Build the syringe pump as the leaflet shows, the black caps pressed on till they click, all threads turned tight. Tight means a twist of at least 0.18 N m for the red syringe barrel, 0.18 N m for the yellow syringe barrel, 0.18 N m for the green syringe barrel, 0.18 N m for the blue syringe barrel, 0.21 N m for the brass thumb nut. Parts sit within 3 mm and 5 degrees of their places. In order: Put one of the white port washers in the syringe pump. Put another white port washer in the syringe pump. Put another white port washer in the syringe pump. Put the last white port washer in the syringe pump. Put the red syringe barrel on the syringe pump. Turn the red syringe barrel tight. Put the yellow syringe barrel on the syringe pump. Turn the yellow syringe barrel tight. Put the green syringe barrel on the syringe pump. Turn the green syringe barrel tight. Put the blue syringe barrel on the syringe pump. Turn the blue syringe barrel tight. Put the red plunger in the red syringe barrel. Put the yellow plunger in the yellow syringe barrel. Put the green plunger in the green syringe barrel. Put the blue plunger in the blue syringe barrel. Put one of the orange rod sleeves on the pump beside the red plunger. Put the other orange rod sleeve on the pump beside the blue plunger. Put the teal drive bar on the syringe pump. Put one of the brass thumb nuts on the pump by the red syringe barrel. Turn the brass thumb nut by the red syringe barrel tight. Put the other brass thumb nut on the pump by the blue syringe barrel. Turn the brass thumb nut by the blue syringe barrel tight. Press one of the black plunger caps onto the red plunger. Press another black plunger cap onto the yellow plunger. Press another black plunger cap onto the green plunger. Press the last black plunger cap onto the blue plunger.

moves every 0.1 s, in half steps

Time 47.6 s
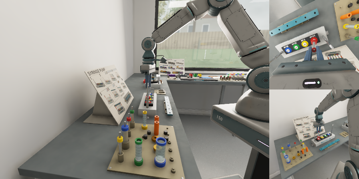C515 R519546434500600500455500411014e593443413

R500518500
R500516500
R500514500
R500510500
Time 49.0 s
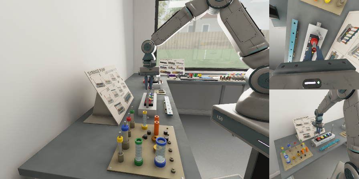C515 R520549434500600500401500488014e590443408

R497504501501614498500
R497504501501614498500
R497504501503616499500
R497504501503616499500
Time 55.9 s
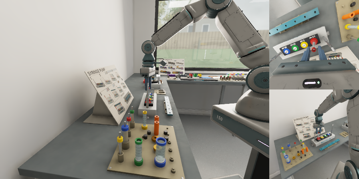C515 R519549434500600500456500410027e592445416

R500500500
hold
hold
hold
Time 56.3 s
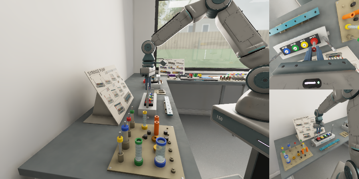C515 R519549434500600500456500410014e592445416

R501500498500508500500
R501500498500546500500
R501500498500586500500
R501500498500608500500
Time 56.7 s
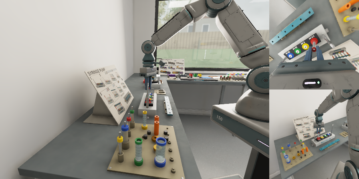C515 R519549435500600500432500427014e592444414

R499500497500614500500
R499500497501616498500
R499500497503614499500
R499500497503614499500
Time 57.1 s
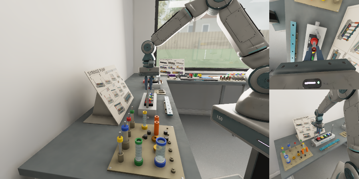C515 R520549435500600500400500498014e590443409

R499500497500614500500
R497500496500616500500
R496500498500616500500
R496500498500614500500
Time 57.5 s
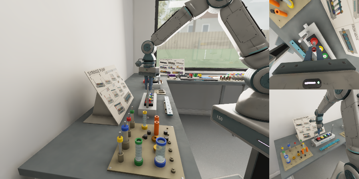C515 R520549435500600500429500571014e588443404

R496500498501614498500e483502468
R496500498501614498500
R496500498503616499500
R496500500502616501500
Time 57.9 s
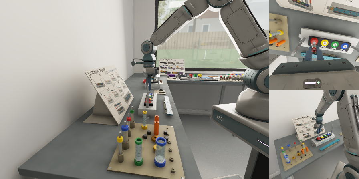C515 R520549434501600500501500600014e585444398

R496500500502614501500
R496500500502614501500
R496500500502614501500
R497500501503616499500
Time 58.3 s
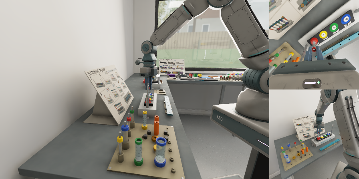C515 R520549434500600499573500569014e582444393

R496500503503616499500
R496500503503614499500
R498500504501614498500
R499500502501614498500
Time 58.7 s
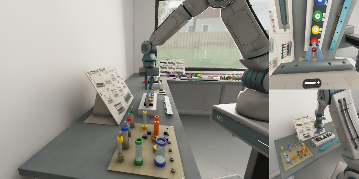C515 R520549434500600499600500495014e579446387

R499500502503616499500
R499500502503616499500
R501500503503614499500
R501500503501614498500
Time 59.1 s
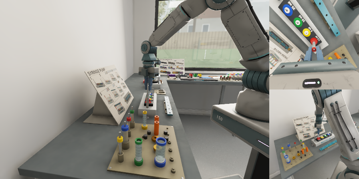C515 R519549434500600500573500431014e576448381

R502500501501614498500
R502500501501614498500
R502500501501614498500
R502500501501614498500
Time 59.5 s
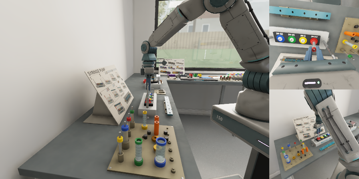C515 R519549434500600499491499400014e572452375

R502500501501606498500
R503500499501568498500
R503500499501528498500
hold
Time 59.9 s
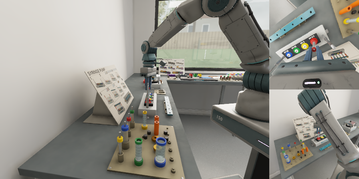C515 R519549434499600499443499417014e569455371

hold
R503500499501498498513
hold
R500500500
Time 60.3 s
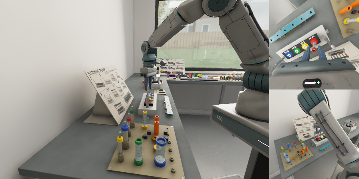C515 R520549434500600500443500418027e569455370

hold
R499500502500492500500
R500500500500454500500
R500500500500414500500e514484521
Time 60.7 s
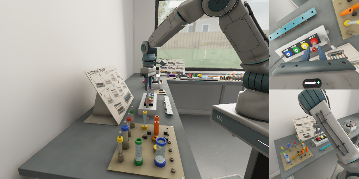C515 R519550434500600500454500411027e570454372

R500500500499390502500
R500498500499386502500
R502498501499384502500
R500500500500384500500
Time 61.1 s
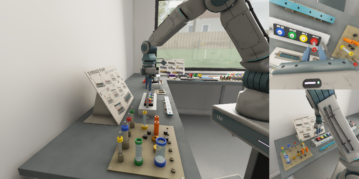C515 R519549434500600500530500405027e574450378

R500500500500386500500
R498500499500386500500
R500500500498386499500
R500500500497384501500
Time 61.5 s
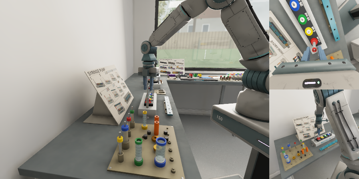C515 R519550434500600500590500456027e578447384

R500500500497384501500
R500498500499386502500
R500498500500386500500
R500500500500386500500
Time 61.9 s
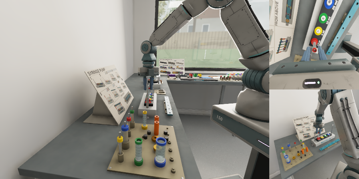C515 R519549434500600500594500535027e581445391

R500500500500386500500
R500500500497386501500
R501500498497384501500
R500500500500384500500
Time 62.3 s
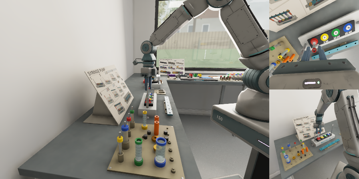C515 R519549434500600499539501592027e584444396

R500500500500386500500
R500500500500386500500
R500500500497386501500
R501500498497384501500
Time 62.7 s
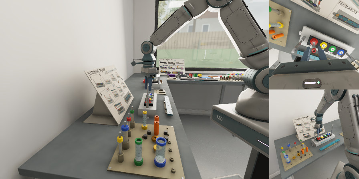C515 R519549434500600500460500592027e586443401

R500500500500384500500
R500500500500386500500
R500500500500386500500
R500500500497392501500
